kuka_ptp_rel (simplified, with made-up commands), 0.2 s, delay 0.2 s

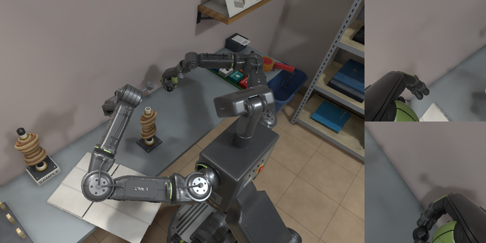R joints 107 49 -101 97 85 -58 29, 559 -191 146, 0 -1 -100, 92 39 -1, 19, tips 15 29 124, 24 62 125, 6 64 125, -10 43 56, -22 42 51. L joints 113 52 -73 111 84 -99 58, 446 208 304, 0 0 -100, -100 0 0, 60, tips 15 -9 124, 23 -84 125, 7 -84 125, -10 -40 66, -21 -39 59. Torso joints 292. Base. Camera -205 618 1123, 42 -52 -74, -73 -68 6

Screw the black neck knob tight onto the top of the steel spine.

R: PTP_REL {A1 1.71, A2 -3.87, A3 3.23, A4 -0.21, A5 4.89, A6 -1.97, A7 -3.33}
R: GRIP(4.5)
L: GRIP(60.3)
